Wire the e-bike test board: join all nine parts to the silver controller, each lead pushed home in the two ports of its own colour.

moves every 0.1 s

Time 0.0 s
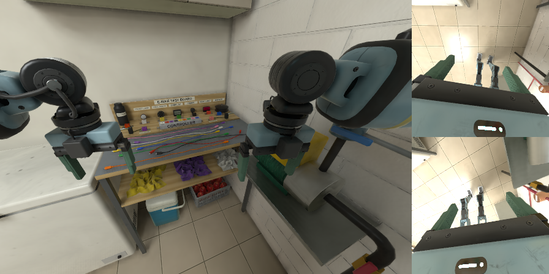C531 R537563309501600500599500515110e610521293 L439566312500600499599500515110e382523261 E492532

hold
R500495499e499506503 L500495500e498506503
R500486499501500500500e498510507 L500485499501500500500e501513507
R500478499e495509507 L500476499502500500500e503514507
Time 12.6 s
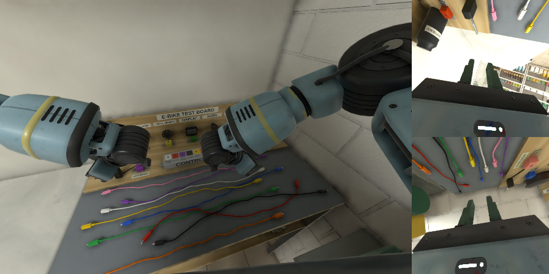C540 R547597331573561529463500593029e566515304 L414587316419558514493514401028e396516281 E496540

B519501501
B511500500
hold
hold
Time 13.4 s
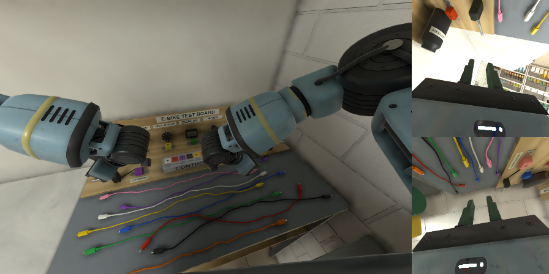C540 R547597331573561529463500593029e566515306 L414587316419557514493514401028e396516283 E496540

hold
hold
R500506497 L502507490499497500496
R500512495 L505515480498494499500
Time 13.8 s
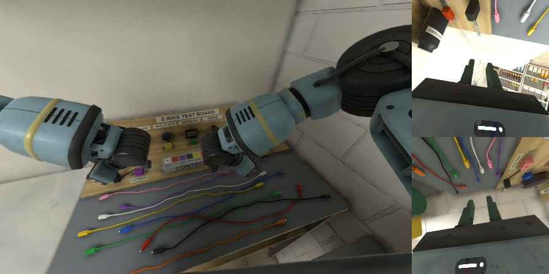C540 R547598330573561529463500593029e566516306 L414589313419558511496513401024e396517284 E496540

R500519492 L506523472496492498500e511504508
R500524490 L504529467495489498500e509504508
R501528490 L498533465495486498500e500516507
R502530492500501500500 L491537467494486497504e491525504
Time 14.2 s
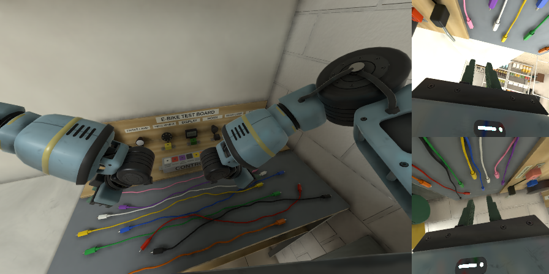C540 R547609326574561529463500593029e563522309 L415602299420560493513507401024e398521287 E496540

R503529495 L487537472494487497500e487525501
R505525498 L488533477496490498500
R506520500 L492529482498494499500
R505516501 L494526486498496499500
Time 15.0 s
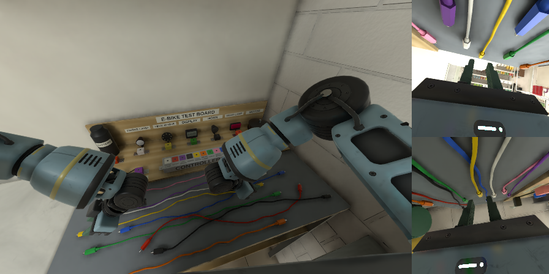C540 R550623326574561528464500593029e562533311 L409621286424561478528500404028e393537288 E496540

hold
hold
R504501501500500500493 L496503498500500500495
R509502502e512504501 L491505497
R512503503500500501500e517507501 L488505497
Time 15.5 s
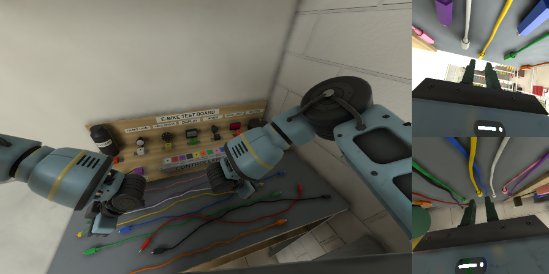C540 R552623326574561528464500593022e565534311 L407623286424561478528500404023e392537288 E496540

R512504503e516507501 L488505497499501499500
R510505503 L489507497
R508507502 L491509497500500500500
R505508502 L494509499
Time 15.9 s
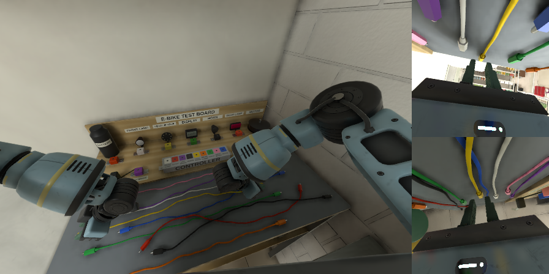C540 R557625327573562528464500593022e570536311 L402625284424562478527500404023e388538285 E496540

R503509501 L498509499
R501507500 L500507500
R500505500 L500505501
R499503500 L500503500
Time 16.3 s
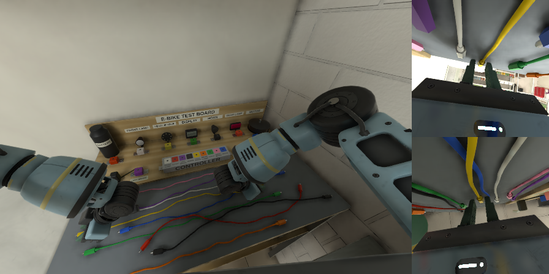C540 R558628328573562529464500593022e570538312 L402628284424562478527500404023e389540286 E496540

Le498504498
R500503500
R500503500499500500479 L500501500500500500477
hold
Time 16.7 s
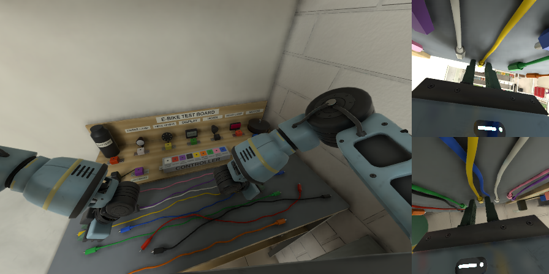C540 R557628328574561529464499593019e569538312 L402629284424561478527499404015e388542286 E496540

hold
hold
hold
hold
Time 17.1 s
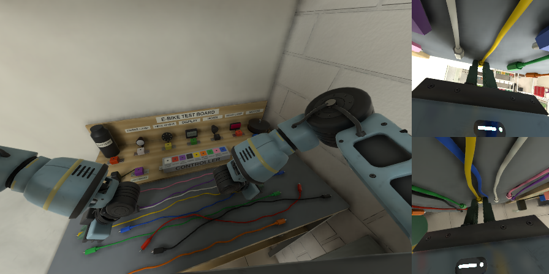C540 R557628329574561529464499593013e569538312 L402629284424561478527499404012e388542286 E496540

R499492499499502504500 L500490502503499497500
R498479499500504508500 L501477503506497494500
R497466500501505512500 L503466504508495491500
R495463501501506514500 L504462506509494490500
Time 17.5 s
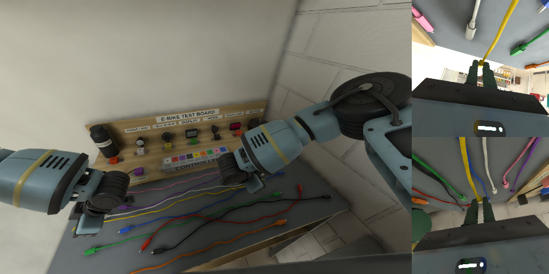C540 R556618328566571525470494595012e576531310 L403618285432571481533505406012e382535279 E496540

R489465506502507515500 L507464516510494489500
R483471510502508516500 L510470526510493488500e489482481
R479476514502508516500 L513476533510493488500e493484487
R478479516502507516500 L514479538510493488500e496490492
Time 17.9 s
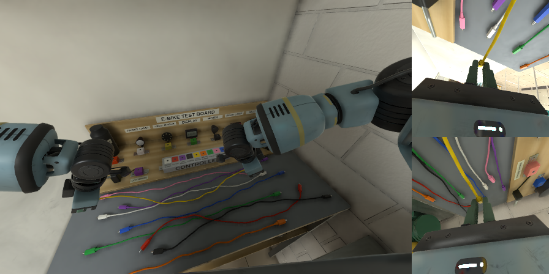C540 R550607332552583521482487597012e586523306 L407607295446583485542512410012e376526270 E496540

R475482517502507517500 L515481541511493488500e500494497
R474485517501507517500 L516484542511493487500e502495500
R473487517502507516500e502498499 L517486543511493487500e504496503
R473489517502508516500 L518488544511493488500e505500506
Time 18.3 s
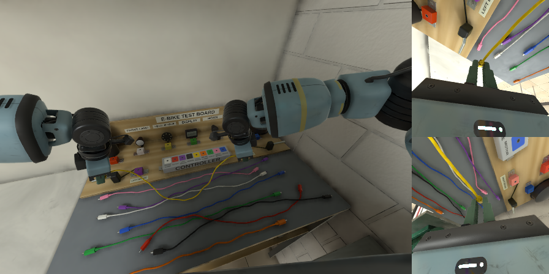C540 R537599340530594518499481598012e588521304 L415598316466594496556517419012e377523269 E496540

R472490517502508517500 L519489543511494488500e506500507
R471494516502507517500 L520492543511494487500e507501508
R471498514502507517500 L521495542511493487500e508503510
R470497514502507517500 L522494542511493487500
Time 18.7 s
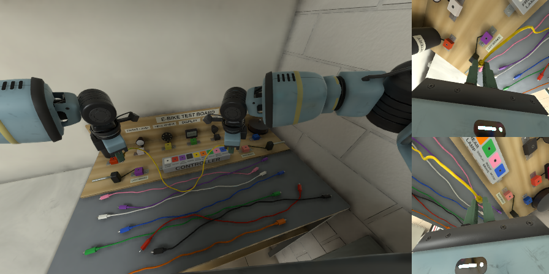C540 R524597347507598519515480597012e588524305 L423595335484598510568518429012e380524274 E496540

R471501513502507517500 L523497541511493487500
R470501512502507517500 L524498541511493487500
R470503511502508516500 L525499541512493488500
R470505511502508516500 L525501540511493488500e512507513
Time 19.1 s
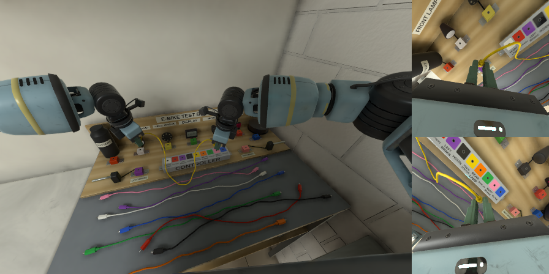C540 R511597352486597522531483594012e587529307 L434595353500597525578516440012e384528279 E496540

R469506511502507517500e497513504 L525503540511493487500e513509513
R470507510502507517500e497513503 L525505539511493487500e512512513
R471508510502508517500e497515503 L524507538512493487500
R472512510502507516500 L523512535511493488500
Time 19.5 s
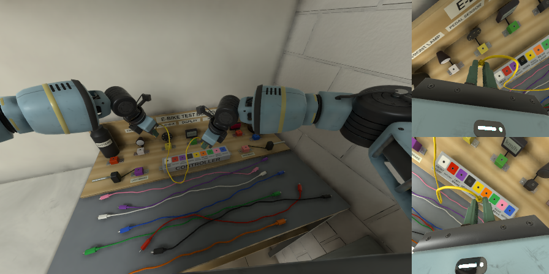C540 R498601357465590527545491589012e585536309 L444597371514590542586509451012e390533286 E496540

R476513509502506515500 L520516531510494489500
R481515507502506514500 L515522525509494490500
R488516505501505511500 L509526515507495492500
R493516503501503508500 L505528507505497494500
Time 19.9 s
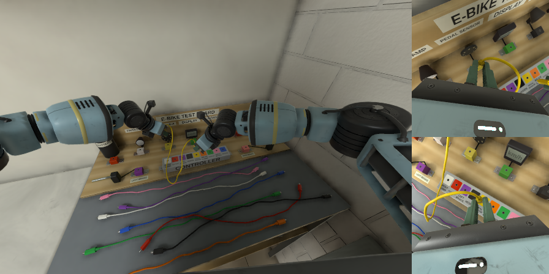C540 R491608360451581532553498585012e584544310 L450607380522581554591503459012e394541289 E496540

R497514502501502505500 L502524503504498496500
R498511501501502503500 L501519502503499497500e500509500
R499506501500501502500 L500510501
R500502500
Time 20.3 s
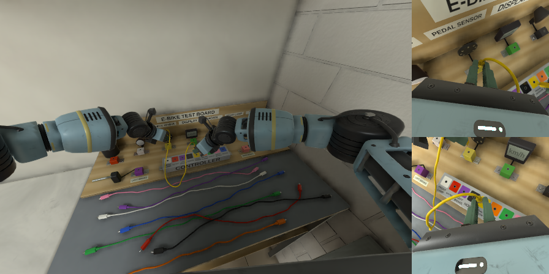C540 R490612360448579534555500584012e585548310 L450613381524579557591501460012e394546290 E496540

L500501499
hold
hold
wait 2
R502502502 L498503499500499500500
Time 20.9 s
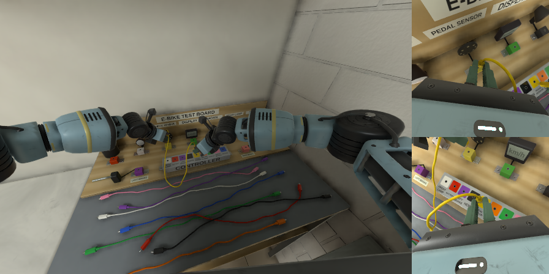C540 R490612360448579534555500584012e585549310 L450614381524579557591501460012e394546290 E496540

R504505503 L497507498
R503507502 L498510498
R501507501 L499510499
R500506501 L499508500
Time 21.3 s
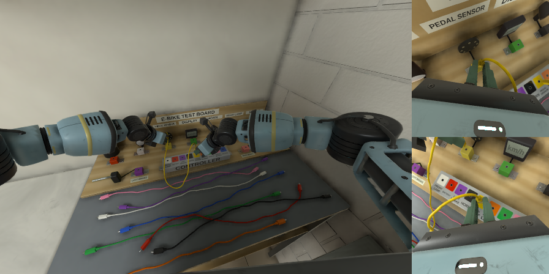C540 R491614361448579534555500584012e585550310 L449617380524579557592501460012e394548290 E496540

R500506500 L500506500
R500506500e498499501 L501505500
R500506500 L500506500
R501509500 L500508500499500500500
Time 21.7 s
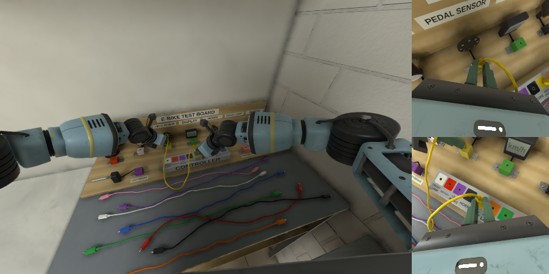C540 R491616361448578534555500584012e585550310 L449619380524578557592501460012e394549290 E496540

R501511499499500498500 L499509500
R501513500 L500510499
R500512500 L499511499
hold
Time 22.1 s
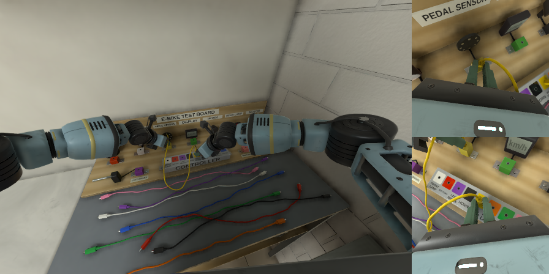C540 R491618361448578534555500584012e585551311 L449621380524578558592501461012e394551290 E496540

hold
hold
R500505501499500499500 L500505500
R500503501 L500503500
R500501501 L500501500
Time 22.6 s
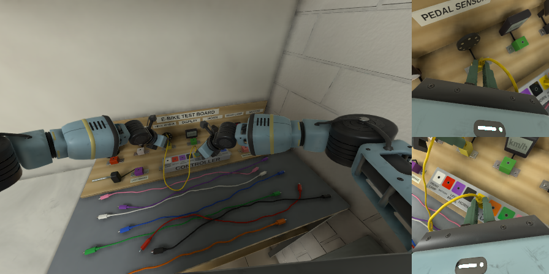C540 R491618361448579534555500584012e585551310 L450621380524578557592501461012e394550290 E496540

R499499501500501500500 L500499500
L500499500500500500500
hold
hold
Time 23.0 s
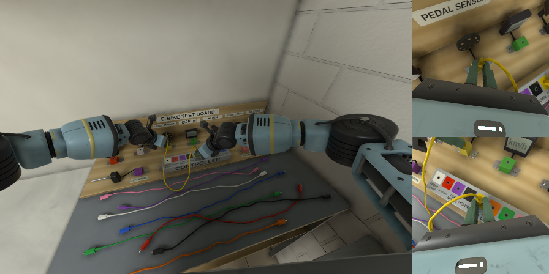C540 R491617361449579534555500583012e585551310 L450621380524579557592501461012e394550290 E496540

R500500501500500500510 L500500500500501500510
R500500501500500500509 L500501500500501500509
hold
R499500499 L500500500
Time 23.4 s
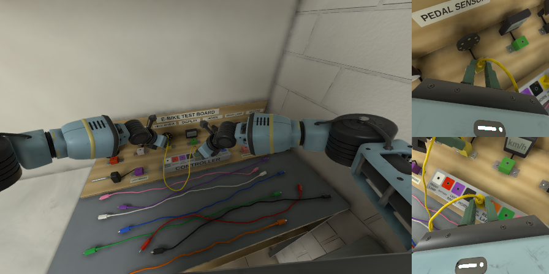C540 R491617361449579534555500583021e585551310 L450621380524579557592501460021e394550290 E496540

R500491498500499499500 L500489499499500501500
R500479498500498497500 L501476497498501503500e500482500
R501468497500497495500 L502464496498503504500e500475499
R502463495500497493500 L502458494497504505500e500473498
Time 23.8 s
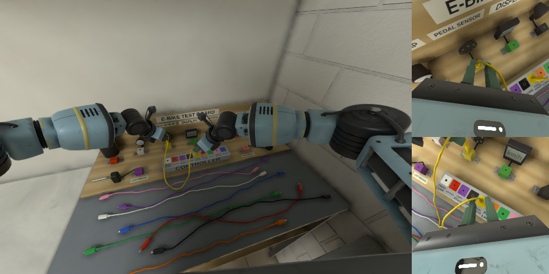C540 R491607360452581533552497585021e585545310 L450609379522581554590504457021e394544289 E496540

R507463493500495490500 L501457485494505508500
R514468490499493487500 L501460475492507511500
R521477489499493485500 L501469467492508513500
R525487489499492484500 L500481461491508514500
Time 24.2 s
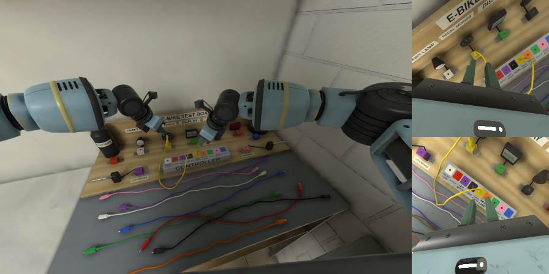C540 R498594356466590528542488590021e585534309 L451593367513589543584513447021e393532287 E496540

R528496490499492484500e503483496 L499490457490509514500e498478493
R529501491499492484503 L498495457490509514503e499480493
R530504491499492483500 L497499458491509514500e501486496
R530505493499492483500 L497502461491509514500e502488497
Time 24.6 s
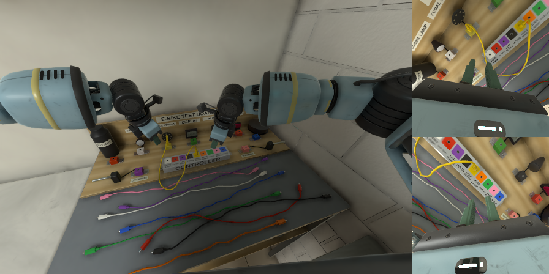C540 R511594352486596524526480594024e587528307 L450590349499596529572521434024e392523284 E496540

R529507496499492484500 L496506464490509514500e505491500
R529507498499492484500 L495507467490508514500e507491501
R529508499499492483500 L493509470491508514500e508492502
R529509500499492483500 L493509472491509514500
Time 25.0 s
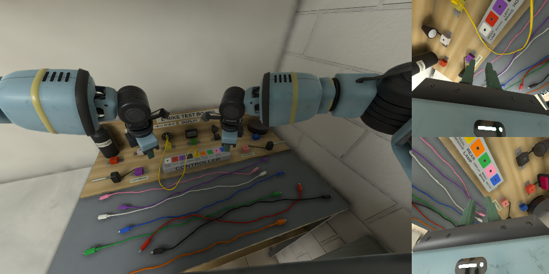C540 R524598351507597522509477597024e587525306 L447593334481597517558525422024e395519284 E496540

R530509502499492484500 L492511473490509514500
R530508504499492484500 L492512476491509514500
R530510505499492484500 L492514478491509514500
R529511506499492484503 L491514479491508514503
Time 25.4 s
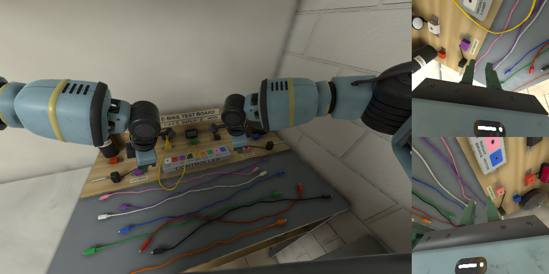C540 R537602352528593523491479597024e586525306 L444598324463593507541523412026e399519287 E496540

R529511506500492483500e494499501 L490514479491508513500
R529511506500492483500e493498501 L490515480491509513500
R529511507499492484500 L489516481491509514500
R530513507499492484500e500510503 L489518481491508514500
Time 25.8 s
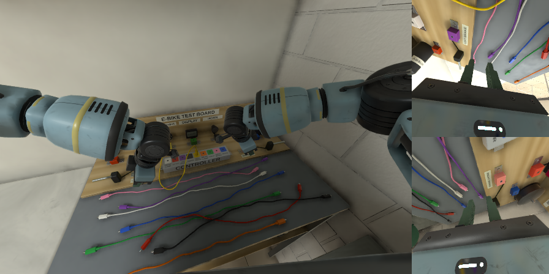C540 R550607356547584526474484595027e584526307 L439605315445584501525517405027e405521291 E496540

R529513507499492484500e502516504 L490517482491508514500
R528514506499492484500e504519504 L490518482491509513500
R526515506500492485500e505520503 L490519484492508512500e518510510
R523517504500493486500e503522503 L490519486492507512500
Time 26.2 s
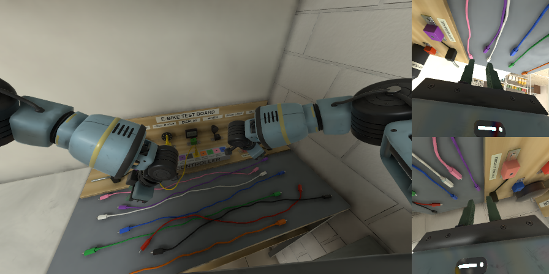C540 R562613358562572532460493592027e586533308 L435612308430571499510508401027e413525295 E496540

R517518504500494488500e499519503 L491520490493506510500
R512521503499495490500e497521503 L492522493495505508500
R508520502499496492500e499522502 L493520496496504506500
R505516501500497495500 L495516498497503504500
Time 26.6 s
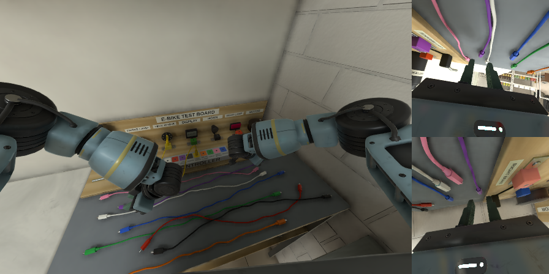C540 R567621359569563536454500589027e585542310 L432621305422563499502500400027e419532299 E496540

R503510500 L498510499498502502500
hold
R500500500500500499500
hold
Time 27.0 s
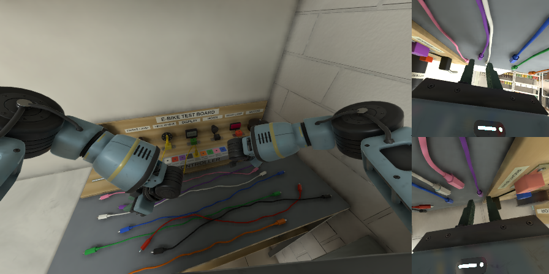C540 R567623359570562537453501588027e585544310 L431623305421562499501499400027e420534299 E496540

R500501500500500500500
R501500500500500501495 L499500500500500500492
R506501503 L494501500
R511502506 L488502501501500500500
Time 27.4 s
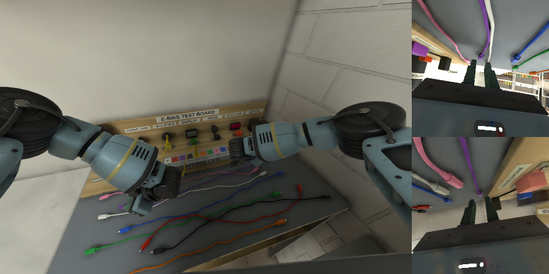C540 R569623360569562537453500588022e585544310 L429623305421562499501499400019e419534299 E496540

R514504507501501500500e510508498 L485504501
R513505507e512512497 L485505501
R510508504e507512498 L490508501500500501500
R505509503 L495509501
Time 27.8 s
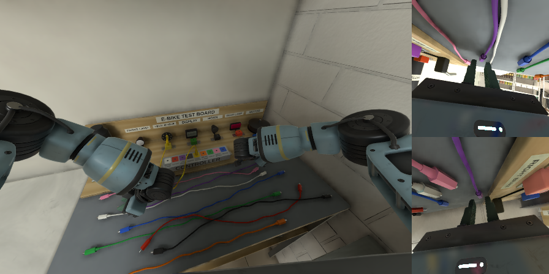C540 R574626363570562537454500589022e589548309 L424626305421561499501500400019e415535298 E496540

R502510501 L498510500
R500508500 L499508500e496510500
R500504500 Le495508500
hold
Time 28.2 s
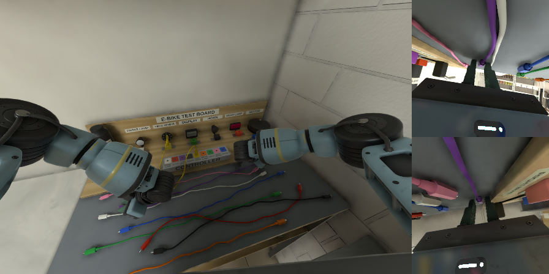C540 R575629363569562537453500588022e589550309 L424629305421561499501500400019e415538298 E496540

hold
R500499500500500500478 L501499501501500500481
hold
hold
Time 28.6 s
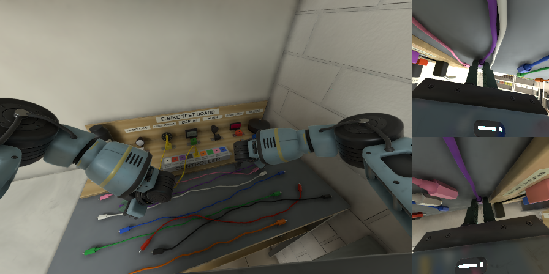C540 R574628363570562537453500588013e589550309 L424628305421561500501501400012e415538299 E496540

hold
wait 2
R499490500500502504500 L500490500501498497500
R498478500500504507500 L501479501503496493500
R496467500501506511500 L502468502506494490500
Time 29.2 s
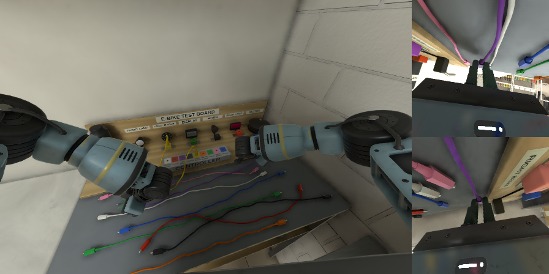C540 R574624363567565535456497590012e592547308 L424624305424565499504503400012e411534296 E496540

R493465499501507513500 L502465502507493489500
R486465499501507514500 L502465506508492488500
R479469500500507515500e505483496 L501469509508491487500e474476479
R473472500500508516500e499485499 L500472512508491487500
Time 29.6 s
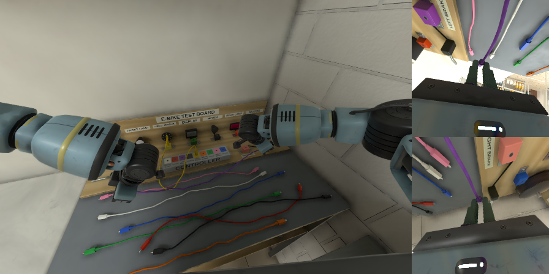C540 R568609362555578529467488594012e597540306 L425609308437578499517513402012e399523288 E496540

R470475500501508516500 L499475514508492487500
R467478500501508516500 L499477515508491487500
R465479501501508516500 L499478515508491487500
R464481500501508515500 L499481515508492487500
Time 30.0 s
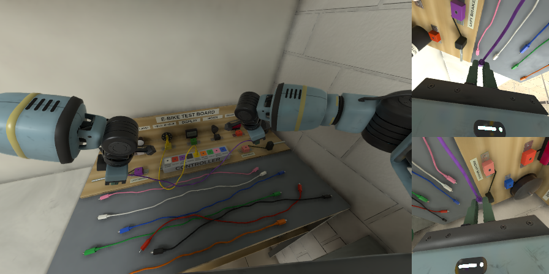C540 R556600362540588525481481596012e595536306 L425600313452588502532519407012e388518279 E496540

R463484499501508515500 L499483516509492487500
R461486499501508516500e490496503 L499486515509491487500
R460488498500508516500e489497503 L500488515508491487500
R460491498501508516500e489502504 L500491514508492487500
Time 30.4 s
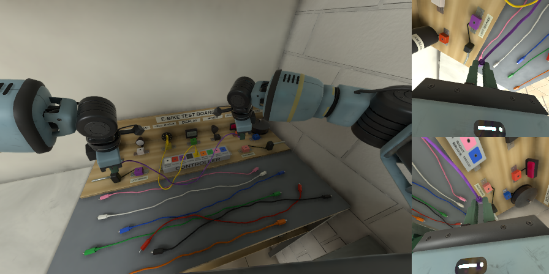C540 R539593362522595522498477597012e590535307 L424593320469595509548523415012e380519271 E496540

R459494497501508516500e490504504 L500493514508492486500
R458496497501507516500e490505504 L500496513508491486500
R457498496501507516500e490506504 L500497513509491486500
R457500495501508516500e489508504 L500499513509491487500
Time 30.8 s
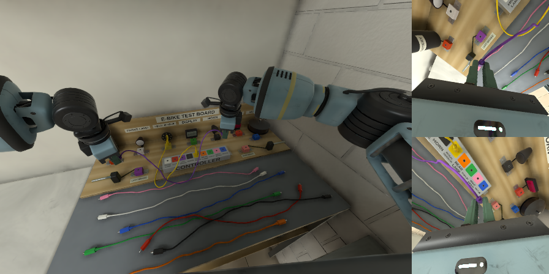C540 R519590360499597523517478596012e585537309 L425590327490598520565521427012e374522265 E496540

R456502495501508516500e489510504 L501502512508492487500
R455504495501508516500e488511504 L501504512508492487500
R456507495500508516500e489513503 L501506512508491486500
R456507495501507516500e488514503 L501507512509491486500
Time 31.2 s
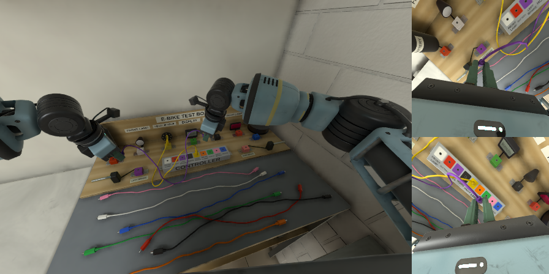C540 R499592358478594525534483593012e579542311 L425592332506595531577516439012e369528260 E496540

R457509495501507516500e488515502 L501510511509491487500
R459515495501508516500 L501515511508492487500
R462516496501508516500 L502518511508492487500
R470524498501507514500 L502527510507493488500
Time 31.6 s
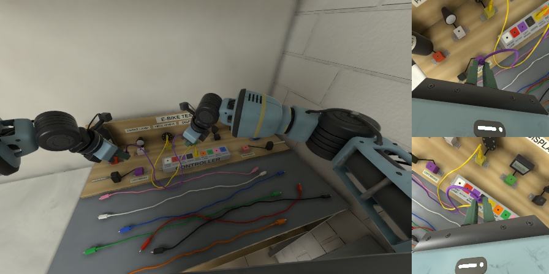C540 R481598356460587530548492587012e574550312 L425599337519587545587507451012e365535256 E496540

R479527500501505511500 L502531508506494490500
R489527501501504508500 L502531506505495493500
R496525502500503506500 L502528504504497495500e500512503
R499520502500502505500e503513498 L501523503502498496500e501508503
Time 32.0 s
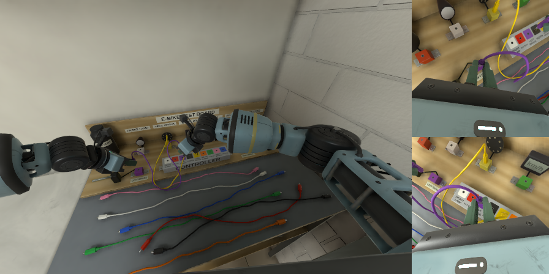C540 R475608356452581534554497584012e573560311 L426611340524582553591500458012e364542256 E496540

R499516502500502503500 L500518502501498497500
R499507501 L500508501
R500504499500500500500
hold
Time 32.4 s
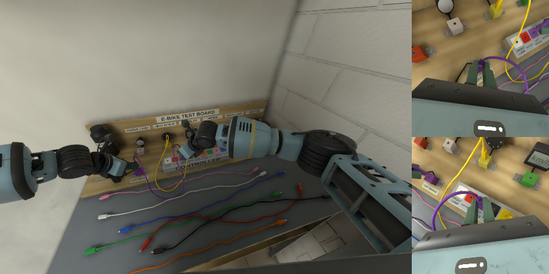C540 R474614357449579534556499583012e573563311 L426617341526580555591498459012e364544257 E496540

hold
hold
hold
hold
R501501500 L501501499
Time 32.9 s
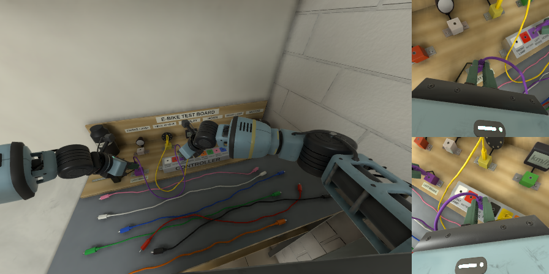C540 R474614357449579534556499583012e573563311 L426617340526580554591498459012e364544257 E496540

L501502498
R501502499 L500503499
L500503500
R500503500 L500504500
